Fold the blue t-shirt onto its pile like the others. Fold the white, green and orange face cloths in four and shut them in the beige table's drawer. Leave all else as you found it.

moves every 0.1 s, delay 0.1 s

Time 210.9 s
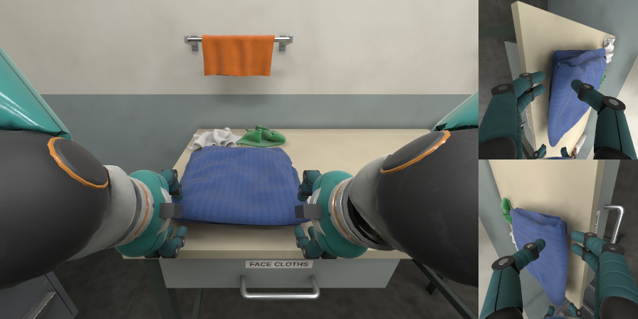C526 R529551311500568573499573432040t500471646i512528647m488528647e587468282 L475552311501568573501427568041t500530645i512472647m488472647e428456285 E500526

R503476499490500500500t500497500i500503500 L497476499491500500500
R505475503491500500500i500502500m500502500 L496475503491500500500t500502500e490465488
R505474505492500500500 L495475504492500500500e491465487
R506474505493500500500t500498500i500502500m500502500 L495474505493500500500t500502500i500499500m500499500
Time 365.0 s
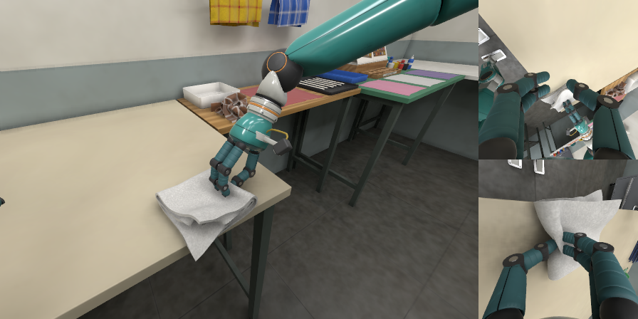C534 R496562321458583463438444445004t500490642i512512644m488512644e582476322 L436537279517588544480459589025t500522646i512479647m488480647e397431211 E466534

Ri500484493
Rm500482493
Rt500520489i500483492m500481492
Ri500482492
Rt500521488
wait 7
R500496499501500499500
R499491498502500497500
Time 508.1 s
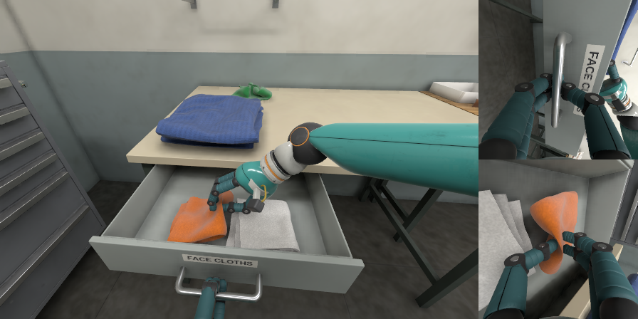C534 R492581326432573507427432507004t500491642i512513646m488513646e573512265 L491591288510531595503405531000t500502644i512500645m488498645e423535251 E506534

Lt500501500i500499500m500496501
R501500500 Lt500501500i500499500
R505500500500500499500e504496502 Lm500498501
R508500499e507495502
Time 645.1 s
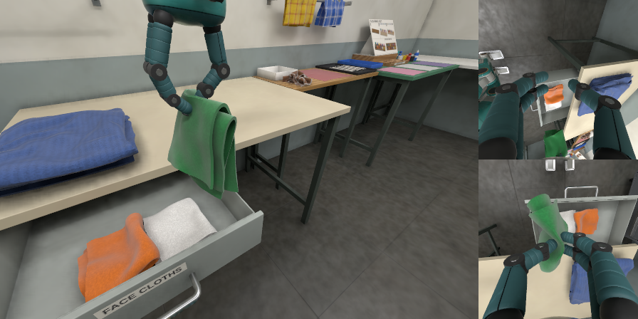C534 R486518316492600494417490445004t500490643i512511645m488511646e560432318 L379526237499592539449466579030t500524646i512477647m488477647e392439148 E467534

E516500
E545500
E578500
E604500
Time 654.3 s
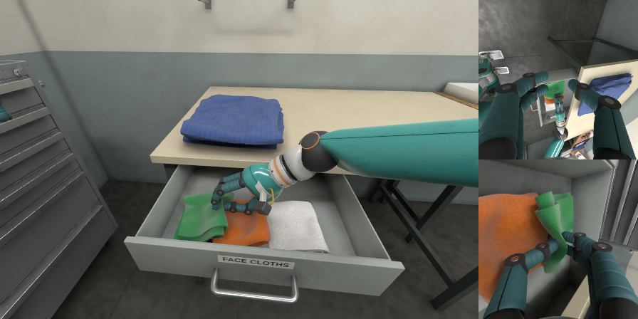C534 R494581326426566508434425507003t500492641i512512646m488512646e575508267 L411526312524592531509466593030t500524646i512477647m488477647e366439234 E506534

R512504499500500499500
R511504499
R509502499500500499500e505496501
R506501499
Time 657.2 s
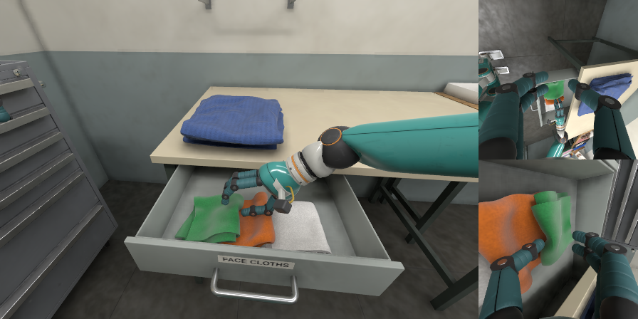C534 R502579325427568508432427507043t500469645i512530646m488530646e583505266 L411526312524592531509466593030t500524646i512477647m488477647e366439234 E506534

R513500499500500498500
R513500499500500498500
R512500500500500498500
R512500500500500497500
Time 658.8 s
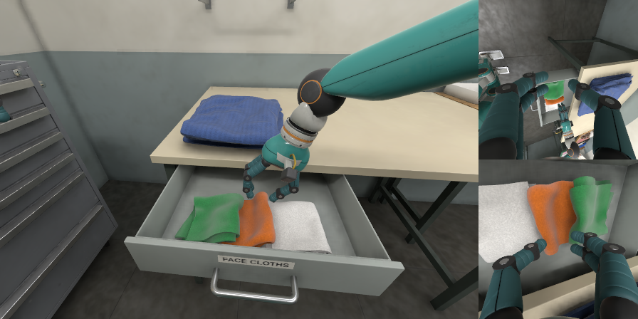C534 R516574330471596503405471510038t500473645i512528646m488527646e576482278 L411526312524592531509466593030t500524646i512477647m488477647e366439234 E506534

R499499505499500490500i500499500m500499500
R499499504499500492500
R500499503499500494500
R500499502500500495500
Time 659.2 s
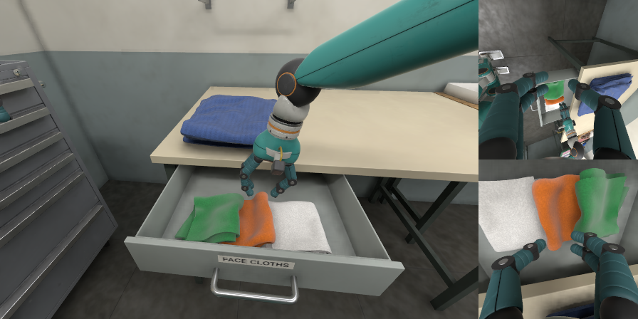C534 R516573332485599502402485510038t500472645i512527646m488527647e567480280 L411526312524592531509466593030t500524646i512477647m488477647e366439234 E506534

R500500501
hold
hold
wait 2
R497500499500498500500t500499500i500501500m500501500
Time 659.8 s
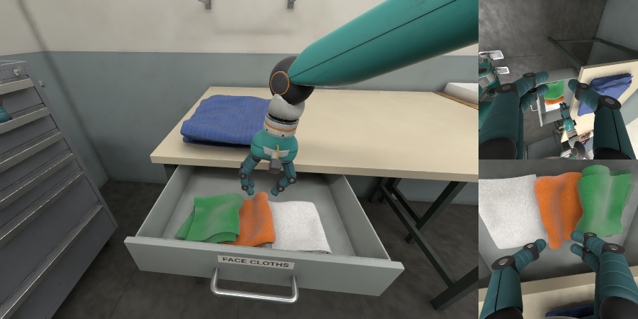C534 R516573332488599502401488510038t500472645i512527646m488527646e564479280 L411526312524592531509466593030t500524646i512477647m488477647e366439234 E506534

R495501499500496500500t500498500i500502500m500502500e494499501
R493501499500494500500
R491501500500492500500t500498500i500502500m500502500
R490502499500491499500
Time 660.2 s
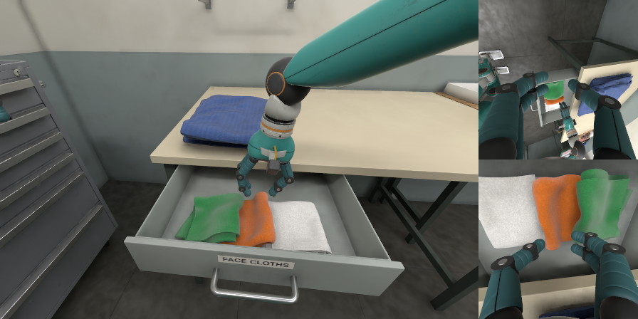C534 R514573332488599501401488505041t500471645i512528646m488528646e562479280 L411526312524592531509466593030t500524646i512477647m488477647e366439234 E506534

R490502498500490499500t500498500i500503500m500503500
R491502499500489499500t500498500i500502500
R491503499500488500500t500497500i500503500m500503500
R492504499500488500500
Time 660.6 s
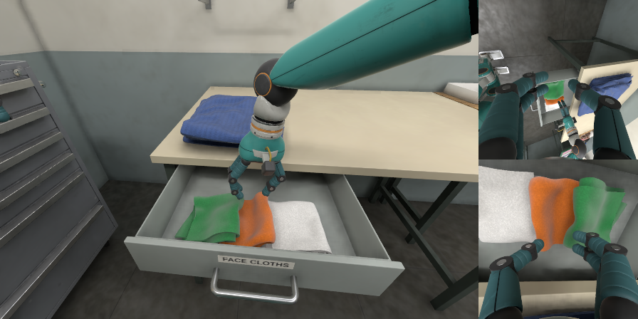C534 R510574331489599499401489490045t500469645i512531646m488531646e557482280 L411526312524592531509466593030t500524646i512477647m488477647e366439234 E506534

R493504499500488499500t500497500i500503500m500503500
R495504499500488499500
R497504500500490500500
R500507500501494500500
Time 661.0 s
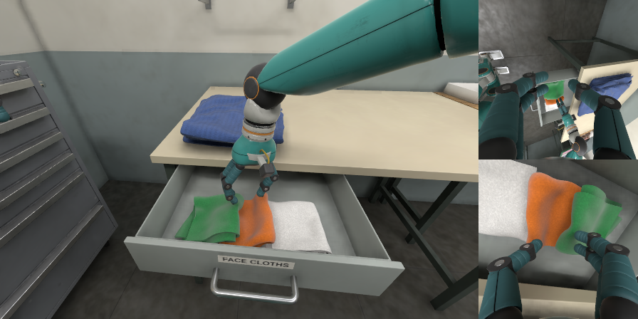C534 R507576331490599497405490471050t500466645i512533646m488533646e553485279 L411526312524592531509466593030t500524646i512477647m488477647e366439234 E506534

R502509499
R503510499
R503510500
R504509500
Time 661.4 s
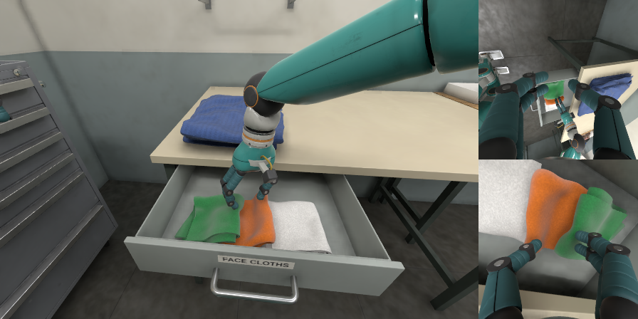C534 R507579331490599497406490466051t500465645i512534646m488534646e552487278 L411526312524592531509466593030t500524646i512477647m488477647e366439234 E506534

R505508500
R505507500
R504505500
R503503500
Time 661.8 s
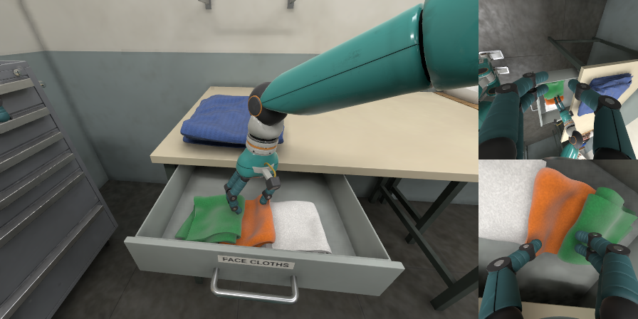C534 R509583331490599497406490466051t500465645i512534646m488534646e552490277 L411526312524592531509466593030t500524646i512477647m488477647e366439234 E506534

R503502500
hold
hold
hold
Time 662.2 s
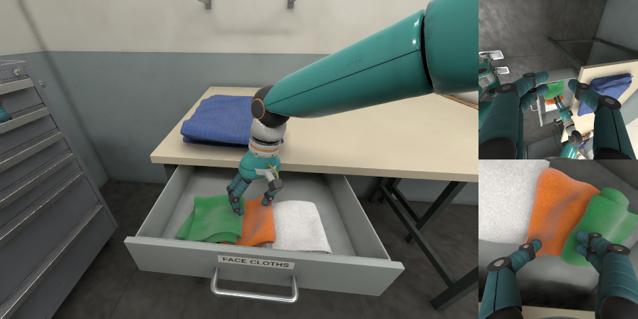C534 R510584331490599497406490466051t500465645i512534646m488534646e552491277 L411526312524592531509466593030t500524646i512477647m488477647e366439234 E506534

R500496499
R501491499
R502486500e508485506
R502483499500501500500
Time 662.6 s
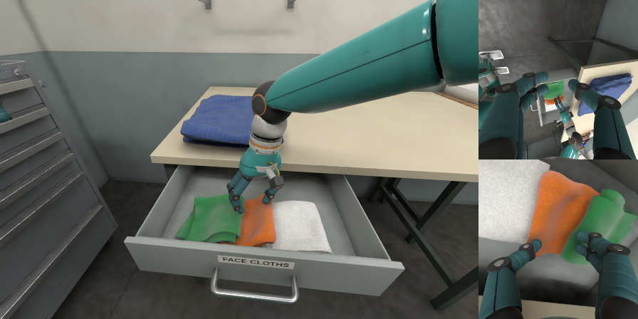C534 R511581330490599497406490466051t500465645i512534646m488534646e554489278 L411526312524592531509466593030t500524646i512477647m488477647e366439234 E506534

R504482496501502500500t500504500i500497500m500497500
R506483493503503501500t500502500i500498500m500498500
R507484491503503501500t500504500i500496500m500496500
R507485489502503501500t500500501i500500501m500500501
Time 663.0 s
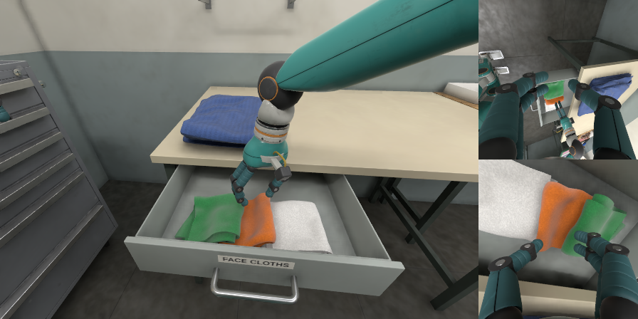C534 R513574328490599501405490469048t500467645i512532646m488532646e562480280 L411526312524592531509466593030t500524646i512477647m488477647e366439234 E506534

R507486488502503501500i500499500m500499500
R508486488502502501500t500501500i500499500m500499500
R508486488501502501500t500501500e517480499
R508487488501502501500t500502500e514480499
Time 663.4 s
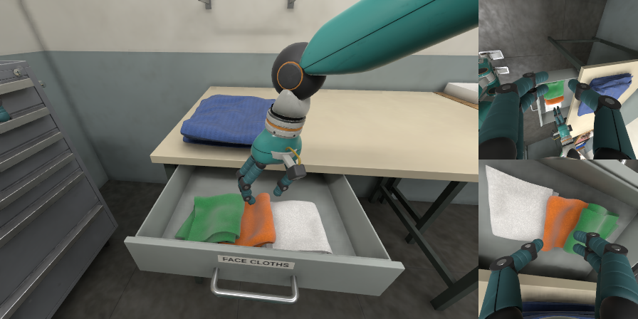C534 R516567323489599505404490472046t500468646i512531647m488531647e571471281 L411526312524592531509466593030t500524646i512477647m488477647e366439234 E506534

R506489490501502501500t500501500
R505491492501501500500
R504493494t500499500
R502495497500501500500
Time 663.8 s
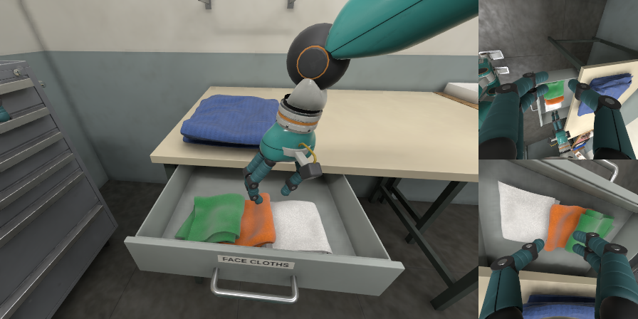C534 R519563319488599507404490475044t500469646i512530647m488531647e577464280 L411526312524592531509466593030t500524646i512477647m488477647e366439234 E506534

R501498499
hold
hold
R503500495501500500500t500501500i500499500m500499500
R505500490502500500500
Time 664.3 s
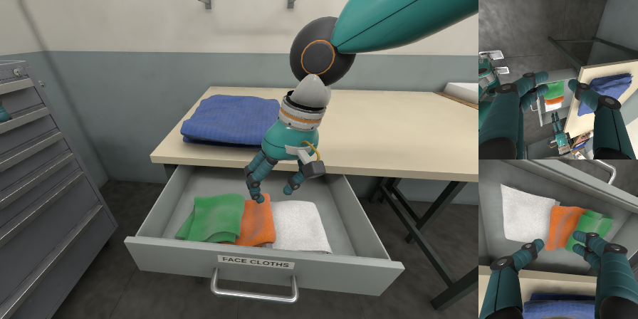C534 R519562318488599507404490476045t500468646i512530647m488531647e578463280 L411526312524592531509466593030t500524646i512477647m488477647e366439234 E506534

R508500485504501499500t500505499i500497499m500497499
R511501481504501499500t500502500i500498500m500497500
R511500479504501499500t500505499i500497500m500497500
R511501479505502499500t500501500
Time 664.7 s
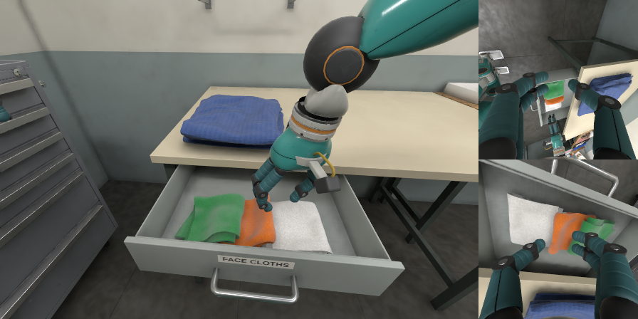C534 R522562312489599512403492476040t500472645i512528646m488528646e582459279 L411526312524592531509466593030t500524646i512477647m488477647e366439234 E506534

R511501479505502499500t500504499i500497499m500498499
R510501479505502499500t500501500i500498500m500498500e508494497
R511501479505502498500t500503500i500497500m500497500
R510501478505502498500t500501501
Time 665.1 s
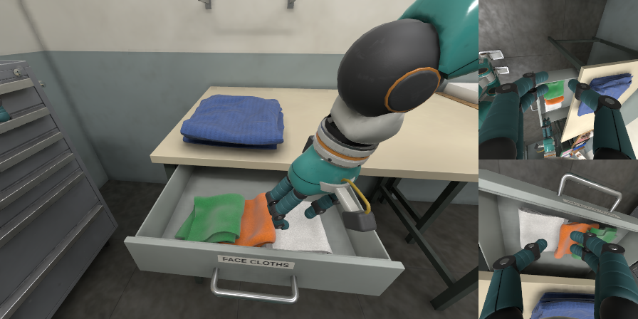C534 R527562303491597520402496478034t500474645i512526646m488526646e586456277 L411526312524592531509466593030t500524646i512477647m488477647e366439234 E506534

R510502478506502499500t500503500i500498500
R510503478506501499500t500508498i500494499m500494499
R509504478506501500500t500502500i500499500m500499500
R508506479506500500500t500505499i500496499m500496499
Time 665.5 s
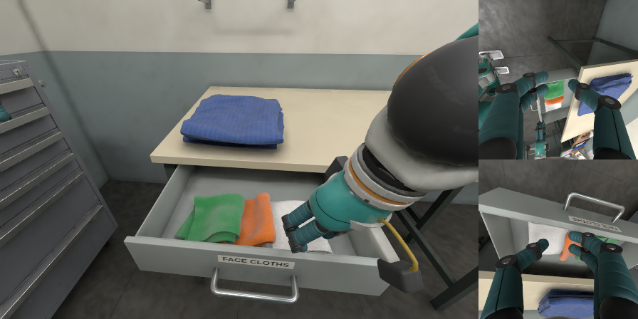C534 R532563294494595529402499480028t500478645i512523646m488523646e592458275 L411525312524592531509466593030t500524646i512477647m488477647e366439234 E506534

R507508479505500501500t500499500i500500501m500500501
R507510480505500501500t500504499i500497500m500497500
R507513481507500501500t500500501i500500501m500500501
R507516484507500501500t500505499i500496499m500496499
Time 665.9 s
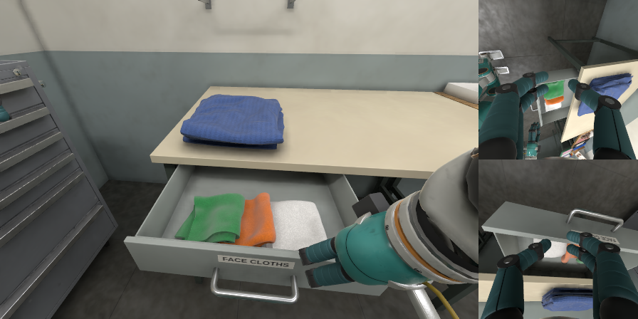C534 R535566285493592537402500481023t500481644i512521646m488521646e597466272 L411525312524592531509466593030t500524646i512477647m488477647e366439234 E506534

R506519490506500501500t500500501i500499500m500499500e505525493
R505521496506500501500t500506498i500494498m500494498e503523494
R504523499505500501500t500499500i500499500m500499500e502522494
R503524500503500501500t500505499i500496499m500496499e501522495
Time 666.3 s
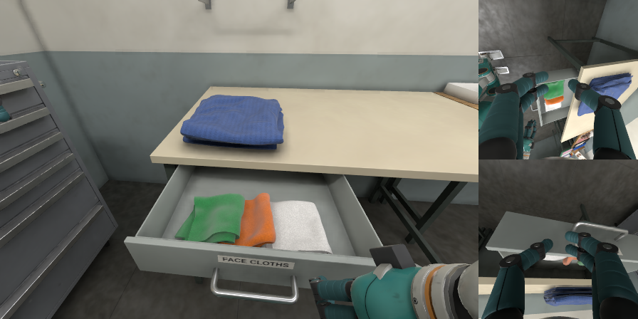C534 R538574280491588547402500481017t500483644i512518646m488518646e600477269 L411526312524592532509465593030t500524646i512477647m488477647e366439234 E506534

R503522503503500501500t500498501i500502501m500502501e501519495
R503520506504500501500t500505499i500497499m500497499
R502513510504500501500t500497502i500500501m500500501
R501507511t500503500i500498500m500498500
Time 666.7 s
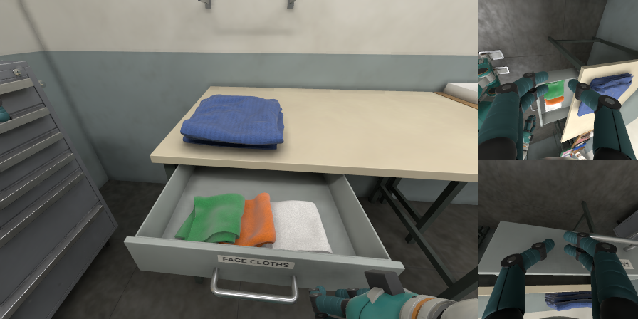C534 R539583282490585551402500481014t500486644i512516646m488516646e600486267 L411526312524592531509466593030t500524646i512477647m488477647e366439234 E506534

R501502510501500500500t500496501i500501501m500501501
R501501507501500500500t500497501
R501500504
hold
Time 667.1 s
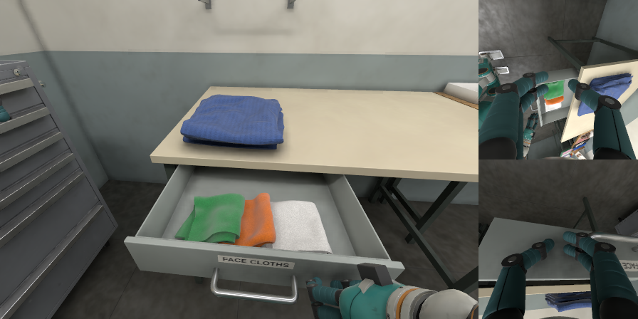C534 R539585286489584553402500481014t500484645i512516646m488516646e600487267 L411526312524592531509466593030t500524646i512477647m488477647e366439234 E506534

R500500501
R500500501
hold
R500500504501500500500
R501500507
R501500509
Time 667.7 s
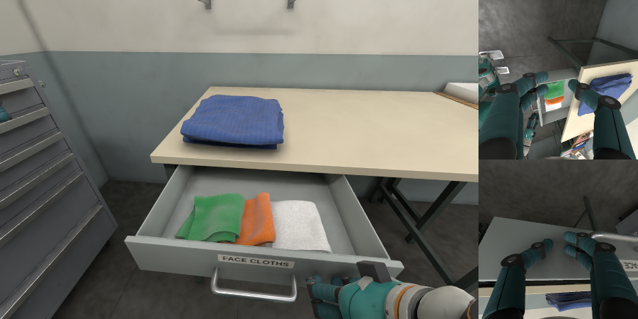C534 R540585287490584554402500481015t500484645i512516646m488516646e600487267 L411526312524592531509466593030t500524646i512477647m488477647e366439234 E506534

R501500510502500500500
R501500513
R501500515502500501500
R501500518503500501500t500498501e499496502
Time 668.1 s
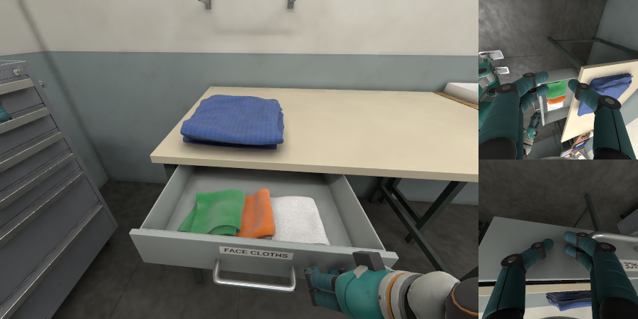C534 R540585291489583555402500481015t500484645i512516646m488516646e600487267 L411526312524592531509466593030t500524646i512477647m488477647e366439234 E506534

R502500519503499501500
R502500521503499500500t500497501
R502500522503500500500
R502500522504500501500
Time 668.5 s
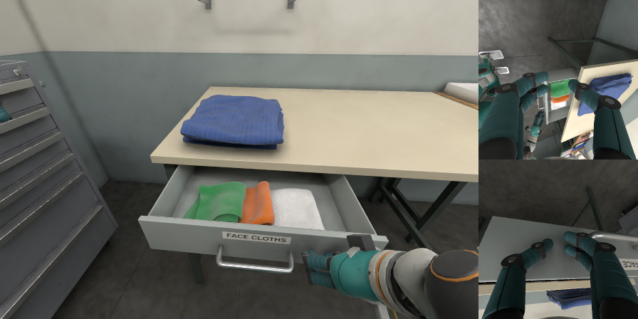C534 R541586299488580558402500481015t500483645i512516646m488516646e600486267 L411526312524592531509466593030t500524646i512477647m488477647e366439234 E506534

R503499522504500501500
R503499522503500500500
R503499523503500500500e496498503
R502500523504500501500e496499503
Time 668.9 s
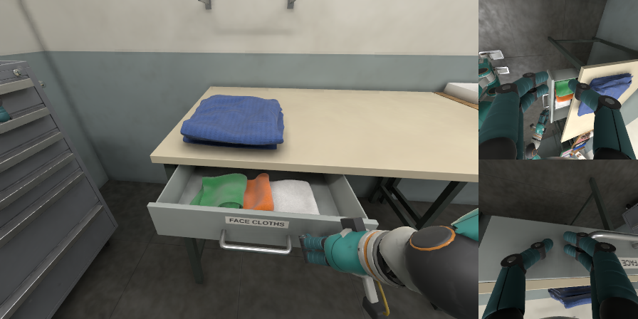C534 R542586308488578562402500481016t500483645i512516646m488516646e600486267 L411526312524592531509466593030t500524646i512477647m488477647e366439234 E506534

R502500522504500501500
R503500522503500500500
R503500522503500500500
R503499522503500500500
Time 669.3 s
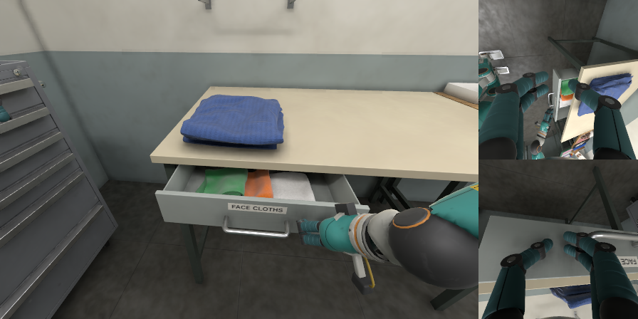C534 R543586317487575565402500481016t500483645i512516646m488516646e598486268 L411526312524592531509466593030t500524646i512477647m488477647e366439234 E506534

R503500522504500500500
R502500522504500501500
R502500521503500501500
R503500521503499500500
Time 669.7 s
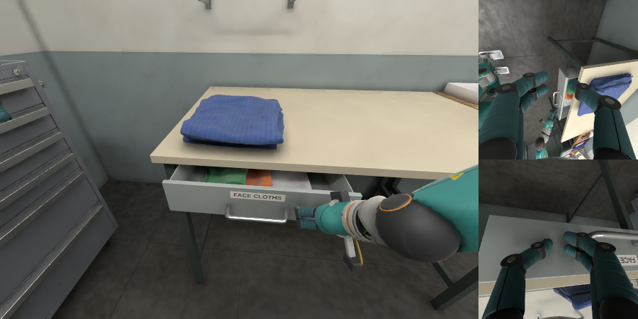C534 R544586326486571569402500481016t500483645i512516646m488516646e597487268 L411526312524592532509466593030t500524646i512477647m488477647e366439234 E506534

R503500522503499500500
R503499522503500501500e493502503
R502499521503500501500t500497501
R502500521503500500500
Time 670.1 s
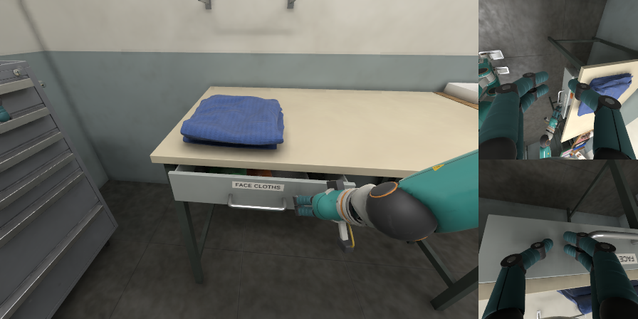C534 R545586335485568572402499481016t500483645i512516646m488516646e595489269 L411526312524592532509466593030t500524646i512477647m488477647e366439234 E506534

R502500521503500500500
R502500517
R502500513
R502500510
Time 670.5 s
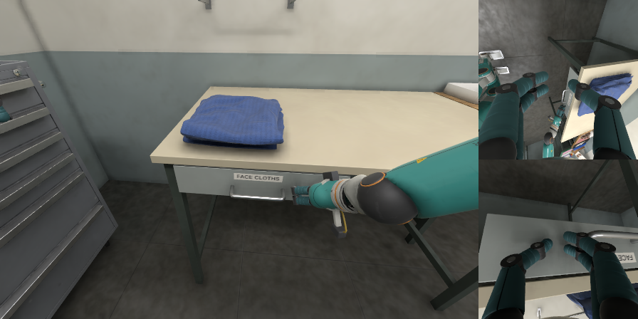C534 R546586343485566574402500480016t500483646i512516646m488516646e593490270 L411526312524592531509466593030t500524646i512477647m488477647e366439234 E506534

R501500509
R501500507
R500500507
R500500508
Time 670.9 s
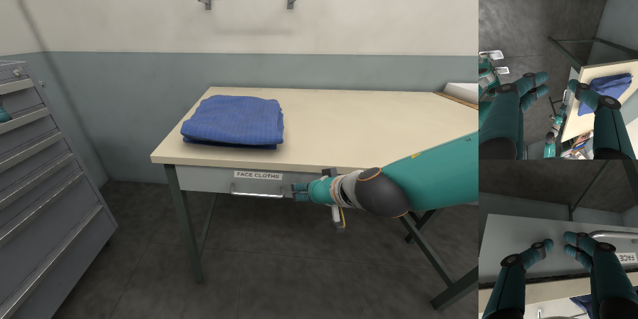C534 R546586345485566574402500481014t500484645i512516646m488516646e591491270 L411526312524592532509466593030t500524646i512477647m488477647e366440234 E506534

R500499508t500495502
R499499508
Rt500493503
hold
Rt500492503
Rt500490503i500501500m500501500 Lt500501500i500499500m500499500
R499498504t500489504
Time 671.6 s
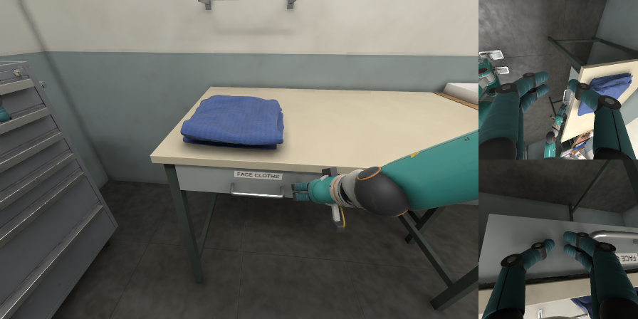C534 R546586345486566573402500481013t500485644i512516646m488516646e591491271 L411525312524592532509465593030t500524646i512477647m488477647e366440234 E506534

R500497500t500487504i500503501m500503501 Lt500502500i500497500m500497500
R502495492t500488503i500502500m500502500
R503494485t500486502i500504500m500504500 Lt500503500i500497500m500497500
R502496482499500500500t500493500 Lt500503500i500497500m500497500
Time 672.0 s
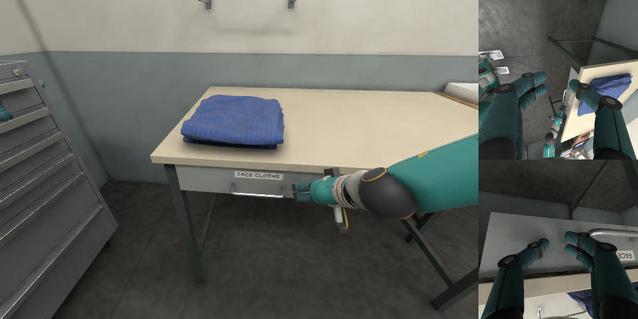C534 R547584343486566574402500481027t500474647i512518647m488518647e593490270 L411526312524592532509466593035t500526646i512474647m488475647e366439234 E506534

R502497485498500500500t500501498i500505500m500505500e506491501 Lt500503500
R502496488498500499500t500504498i500504500m500504500 Lt500504500i500496500m500496500
R502495488497500499500t500501498i500506500m500506500
R503494488497500500500 Lt500504500i500496500m500495500
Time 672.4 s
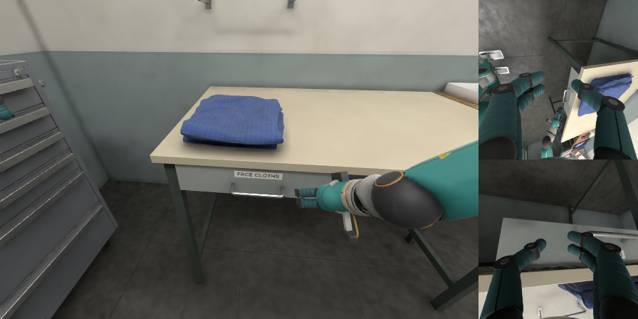C534 R547582336486568572402500481033t500473646i512523646m488523646e596486269 L411526312524592531509466593042t500530646i512471647m488471647e366439234 E506534

R504493487498500500500t500497500i500505500m500505500 Lm500497500
R504492485498500499500t500497500i500504500m500504500 Lt500505500i500495500m500495500
R505491485497500499500t500496500i500505500m500505500 Lt500503500i500497500m500497500
R505491485497500500500t500496500i500505500m500505500 Lt500505500i500495500m500495500
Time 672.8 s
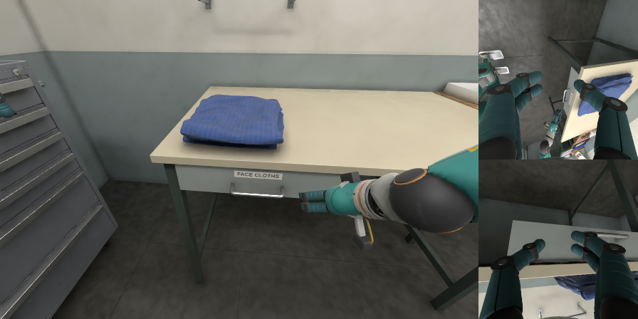C534 R549579330487571570402500481041t500470645i512528646m488528647e600482269 L411526312524592531509466593051t500534646i512467647m488467647e366439234 E506534

R505491484497500500500t500496500i500504500m500504500
R506491483t500495500i500505500m500505500 Lt500505500i500495500m500495500
R506489484498499499500i500504500
R506489485497499499500t500495500i500505500m500505500 Lt500505500i500495500m500495500
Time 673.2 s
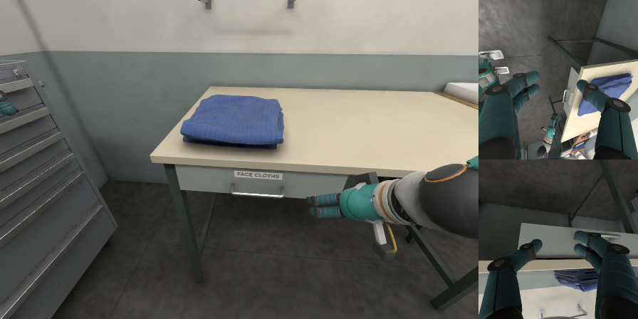C534 R552575323487573567402500481051t500465645i512533646m488534647e604477267 L411526312524592531509466593060t500539646i512462647m488462647e366439234 E506534

R506490486497500500500i500504500m500504500
R506491487497501500500t500494500i500506500m500506500e505486498 Lt500505500i500495500m500495500
R506490488497501499500t500496500i500504500m500504500 Li500496500
R505490489497501499500t500494500i500506500m500506500 Lt500505500i500495500m500495500
